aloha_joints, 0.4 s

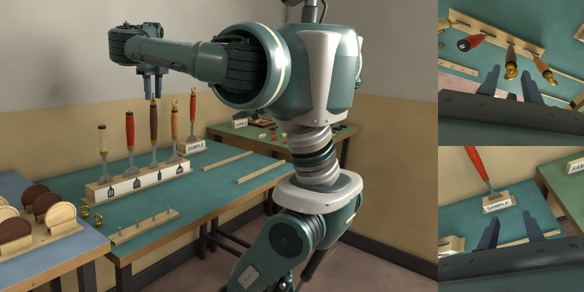R joints 32 78 -61 129 0 -54 87, 474 -331 207, 87 -7 -50, -9 -100 0, 42. L joints 96 17 -85 70 93 -98 -118, 545 77 322, 0 0 -100, 16 -99 0, 39. Torso joints 423. Base. Camera -373 782 502, 62 -72 -30, -75 -66 4
[1.667, 0.305, -1.488, 1.223, 1.622, -1.703, -2.053, 0.35, 0.560, 1.369, -1.066, 2.255, -0.002, -0.936, 1.521, 0.39, 0.423, 0.000, 0.000, 0.000]

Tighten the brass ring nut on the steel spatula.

[1.695, 0.302, -1.535, 1.219, 1.657, -1.681, -1.106, 0.35, 0.560, 1.370, -1.066, 2.256, -0.002, -0.936, 1.521, 0.39, 0.423, 0.000, 0.000, 0.000]
